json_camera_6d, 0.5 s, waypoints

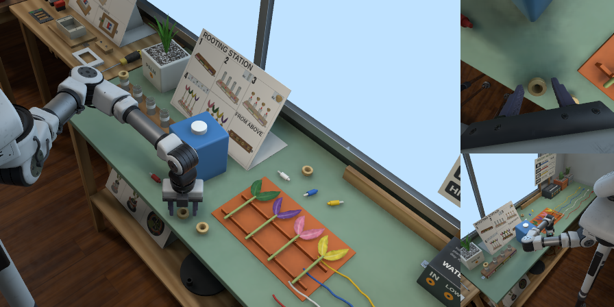R -138 169 1392, -7 69 72, 100 3 7, 56. Base. Camera 1156, 6 -69 -72
{"arm": {"position": [-0.138, 0.169, 1.392], "rotation": [-0.028, -0.728, 0.685, 0.997, 0.025, 0.067], "gripper": 0.056}, "base": [0.000, 0.000, 0.000]}

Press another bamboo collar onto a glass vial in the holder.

{"arm": {"position": [-0.138, 0.174, 1.395], "rotation": [-0.022, -0.736, 0.676, 0.998, 0.029, 0.064], "gripper": 0.000}, "base": [0.000, 0.000, 0.000]}
